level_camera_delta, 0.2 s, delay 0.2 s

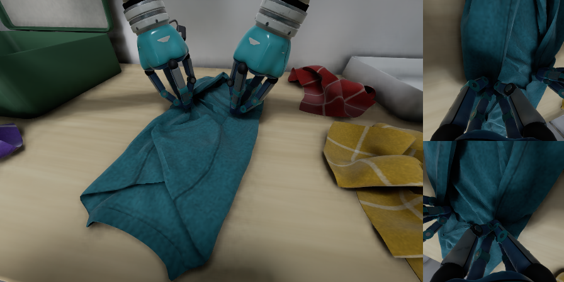R 50 148 267, -29 96 5, 65 23 -73, 0, tips 0 -4 124, 5 0 127, 0 5 124, -4 0 127. L -56 149 288, 28 96 -4, 84 -23 48, 0, tips 0 5 125, 10 0 124, 0 -3 123, -6 0 124. Base. Head 5 42. Camera 982, 0 67 74, 100 0 0

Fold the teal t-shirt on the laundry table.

R489504501502497506500t500530475i452500455m500462461r548500455 L510505498500503494500t500468474i461500464m500535464r538500462 B500500500 E500499
